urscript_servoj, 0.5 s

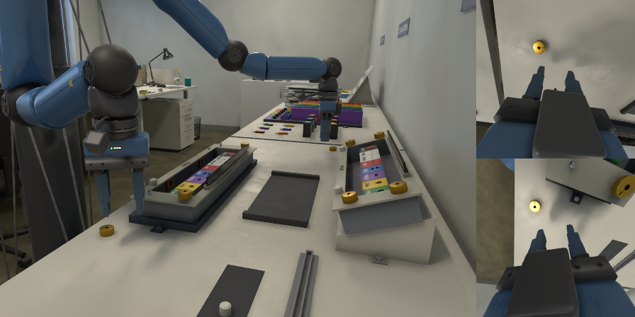R joints 22 -13 124 0 -111 -140, 322 -314 871, 0 1 -100, 89 46 0, 44. L joints 24 39 51 0 -90 -18, 607 446 859, 0 0 -100, 11 -99 0, 44. Torso joints 713. Base. Camera 664 -804 1118, -27 92 -27, 96 28 2
servoj([0.3917, -0.2343, 2.1714, 0.0084, -1.9389, -2.4419]) # right
rq_move(137) # right
servoj([0.4142, 0.6848, 0.8841, 0.0043, -1.5679, -0.3064]) # left
rq_move(137) # left
set_torso([0.713])
set_base([0.000, 0.000, 0.0000])

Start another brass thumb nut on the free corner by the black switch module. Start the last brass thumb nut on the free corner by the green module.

servoj([0.5705, -0.2105, 2.1121, 0.0012, -1.9029, -2.6943]) # right
set_base([0.000, 0.000, 0.0001])
